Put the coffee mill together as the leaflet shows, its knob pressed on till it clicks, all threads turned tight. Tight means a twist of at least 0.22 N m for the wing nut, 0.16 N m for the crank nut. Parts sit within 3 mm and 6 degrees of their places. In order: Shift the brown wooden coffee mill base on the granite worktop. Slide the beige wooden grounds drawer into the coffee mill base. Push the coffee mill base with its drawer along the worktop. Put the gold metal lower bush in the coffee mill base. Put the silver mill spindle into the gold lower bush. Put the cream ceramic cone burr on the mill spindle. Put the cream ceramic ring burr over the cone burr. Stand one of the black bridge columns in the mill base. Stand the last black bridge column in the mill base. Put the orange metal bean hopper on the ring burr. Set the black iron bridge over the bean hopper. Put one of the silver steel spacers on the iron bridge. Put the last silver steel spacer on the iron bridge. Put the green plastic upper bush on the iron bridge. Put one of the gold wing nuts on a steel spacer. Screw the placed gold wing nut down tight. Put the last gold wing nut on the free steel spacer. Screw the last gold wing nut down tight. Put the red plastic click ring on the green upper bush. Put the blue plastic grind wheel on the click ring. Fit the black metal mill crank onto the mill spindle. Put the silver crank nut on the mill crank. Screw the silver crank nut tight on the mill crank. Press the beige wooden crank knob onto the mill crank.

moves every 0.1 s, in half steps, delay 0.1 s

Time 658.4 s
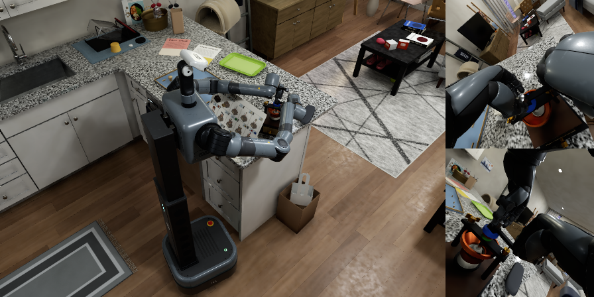C546 R589821651504582557504442582000t517537623i524549623m506557625r486543556e553784523 L572820661500600500458500409021t517473624i525432624m506437625r487460567e474791657

L502500501500502500500t503474491i499511497m500513494r500500497
L502500501500534500500t502483495i500504499m500511496r500500497
L502500501498576499500m500511495r500500497e443488542
L500498503498600499500t501482494i500505498m500511495r500500497
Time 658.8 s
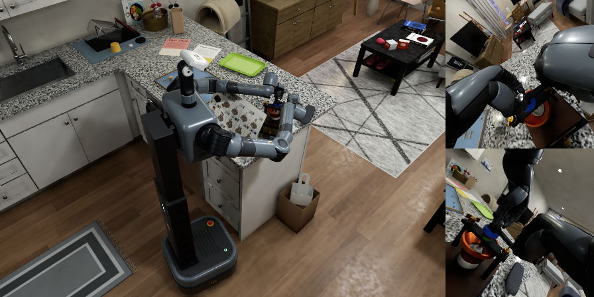C546 R589821651504582557504442582000t517537623i524549623m506557625r486543556e553784523 L572821660499600500442500419016t518469623i525437623m506437625r487460563e472791658

L503498503500606500500t500479493i499507498m500511495r500500497
L506498502500576500500t499477492i499509498m500512495r500500497
L506498502500532497500
Lt499477491r500499498
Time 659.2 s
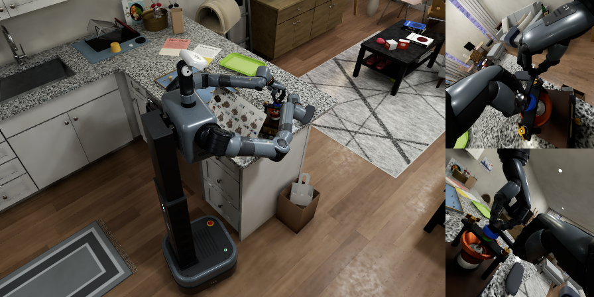C546 R589821651504582557505443582000t517537623i524549623m506557625r486543556e553784522 L571821661499600500406499467015t519469623i525437624m506438625r487460559e461786666

L506498499498502499500
hold
Lt499479493m500511495r500499499
Lt499490497i500503499m500505498
